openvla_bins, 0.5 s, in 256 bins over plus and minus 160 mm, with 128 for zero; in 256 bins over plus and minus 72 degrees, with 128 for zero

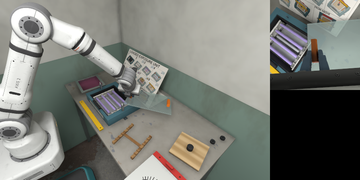R -23 27 871, 6 37 93, 97 20 -14, 15. Base. Camera 735, -1 -79 -61

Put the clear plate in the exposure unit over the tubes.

59 89 173 127 153 139 0 128 128 128
